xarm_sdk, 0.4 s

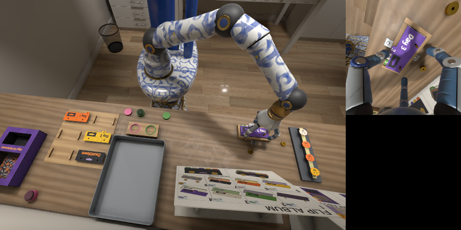R 352 506 60, 0 -1 -100, 100 -1 0, 94, tips 0 -43 147, 52 33 147, -51 33 147. Base. Camera 682 167 746, -47 -8 -88, -12 99 -2
arm.set_servo_cartesian([352.0, 505.7, 60.5, 179.9, 0.5, 89.6])
arm.set_gripper_position(565)
arm.move_thumb(0.0, -43.0, 147.1)
arm.move_index(51.6, 33.3, 146.6)
arm.move_middle(-51.5, 33.3, 146.6)
base.move(0.0, 0.0, 0.0)

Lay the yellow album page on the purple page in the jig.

arm.set_servo_cartesian([367.0, 410.9, 87.0, 180.0, 0.6, 89.6])
arm.set_gripper_position(640)
arm.move_thumb(0.0, -58.1, 147.1)
arm.move_index(54.3, 31.7, 146.7)
arm.move_middle(-54.2, 31.2, 146.7)
